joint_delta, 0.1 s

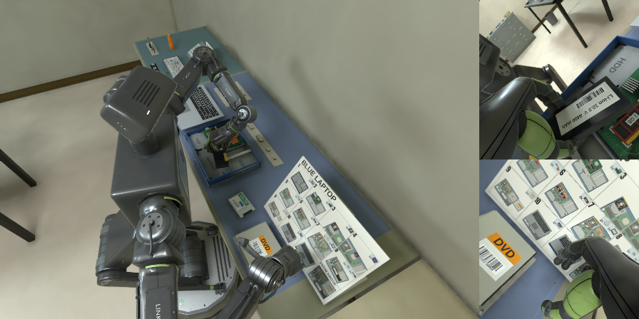R joints 102 95 -110 135 75 -50 15, 351 -297 896, -1 0 -100, 87 48 0, 56, tips 15 11 124, 24 82 126, 6 83 125, -10 40 66, -22 39 60. L joints 109 54 -123 125 -52 89 59, 232 236 893, -11 -1 -99, 99 -1 -11, 50, tips 16 -13 124, 23 -78 125, 6 -78 125, -10 -43 56, -22 -42 50. Torso joints 366. Base. Camera 188 -532 1737, 11 63 -77, 98 -20 -2

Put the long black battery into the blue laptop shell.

R500500500500500500500501t500500500i500501500m500500500r500500499l500500500 L500543496553510441580485t502470494i499515498m499515496r500501500l500500500 B500500500
